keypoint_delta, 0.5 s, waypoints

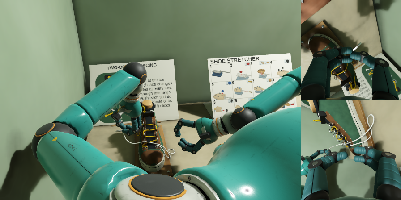R 73 495 701, -79 50 35, 44 86 -25, 13, tips 0 -16 129, 12 14 131, -12 14 131. L -111 461 717, -23 95 20, -83 -30 47, 0, tips 0 7 129, 12 -5 130, -12 -2 131. Base. Camera 613, -2 44 90, 100 5 0

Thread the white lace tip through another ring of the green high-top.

R500500500498497501502504499t500500501i500499499m500500500 L537384515447470517449476535t500496498i500502498m500503499 B500500500
